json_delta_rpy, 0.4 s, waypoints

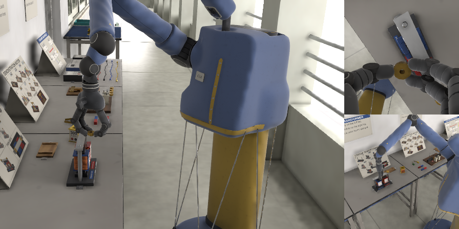R 791 0 174, -1 0 -100, 37 -93 0, 19, tips 0 -23 159, 15 19 160, -15 17 160. Base. Camera 1590 1278 780, -65 -69 -33, -74 68 4

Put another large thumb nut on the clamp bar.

{"arm": {"position": {"x": 27.9, "y": 1.8, "z": 0.2}, "rotation": {"roll": 0.1, "pitch": -0.1, "yaw": 17.9}, "grip": 0.02, "thumb": {"thumb_x": 0.0, "thumb_y": 6.5, "thumb_z": -3.4}, "index": {"index_x": 0.0, "index_y": -7.0, "index_z": -2.8}, "middle": {"middle_x": 0.0, "middle_y": -4.0, "middle_z": -1.8}}}
